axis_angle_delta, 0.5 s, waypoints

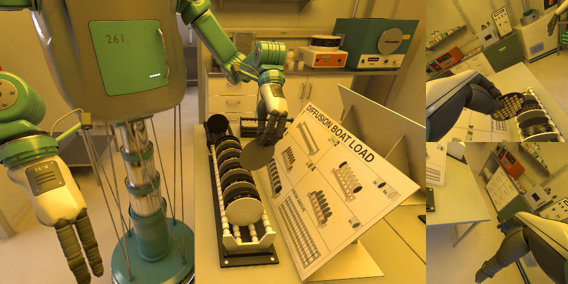R 487 -274 212, 0 0 -100, 100 0 0, 96, tips 15 -12 123, 21 106 124, 4 106 125. L 490 141 243, -2 -25 -97, -93 36 -8, 0, tips 15 -42 124, 21 -53 125, 4 -53 125. Base. Camera 787 -267 517, -66 56 -50, 64 77 1

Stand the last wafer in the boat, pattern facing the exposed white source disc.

right position: 0.0 0.0 0.0; rotation: 0.94 -0.17 -0.28 0.1
left position: 4.6 -8.8 -3.2; rotation: 0.64 -0.38 -0.67 18.4; thumb: 0.0 -0.9 -0.3; index: -0.1 0.5 -0.2; middle: 0.0 0.4 -0.2
base: 0.0 0.0 0.0
